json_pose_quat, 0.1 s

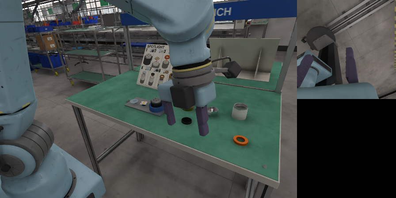R 250 -387 262, -2 -21 -98, -25 -94 21, 72. Base. Camera 1 -463 457, 70 54 -46, 58 -81 -8
{"arm": {"position": [0.250, -0.387, 0.262], "rotation": [0.107, 0.986, -0.128, 0.001], "gripper": 0.072}, "base": [0.000, 0.000, 0.000]}

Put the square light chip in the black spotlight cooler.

{"arm": {"position": [0.262, -0.395, 0.256], "rotation": [0.132, 0.991, -0.026, -0.013]}}
